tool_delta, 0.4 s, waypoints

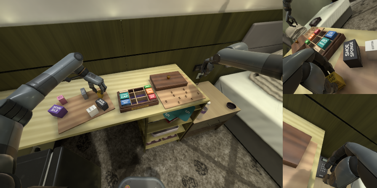R 431 418 592, -1 100 -1, 2 1 100, 13, tips 17 32 124, 25 62 125, 6 62 124, -13 40 66. L -282 497 491, 0 100 0, -100 0 7, 22, tips 16 -26 124, 25 -65 125, 6 -65 125, -13 -40 66. Base. Camera 559, 0 73 69, 100 0 0

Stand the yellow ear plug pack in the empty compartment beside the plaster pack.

R500500500500500500499t500500500i500500500m500500500r500500500 L500500487500500500484t501492497i500508498m500506498r500500497 B500500500
